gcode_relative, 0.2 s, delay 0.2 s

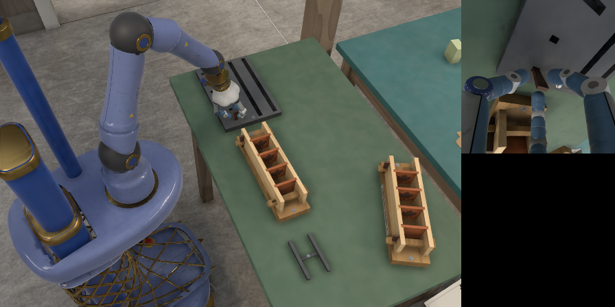R 474 42 60, 26 -7 -96, 93 -25 27, 26, tips 0 -21 147, 18 11 147, -18 11 147. Base. Camera -102 -747 1153, 34 48 -81, 81 -59 -1

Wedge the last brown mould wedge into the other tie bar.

G91 G1 X0.0 Y0.0 Z0.0 A0.0 B0.0 C0.0 S17.6
M100 (thumb) 0.0 4.6 0.0
M100 (index) -4.0 -2.6 0.0
M100 (middle) 4.6 -2.6 0.0
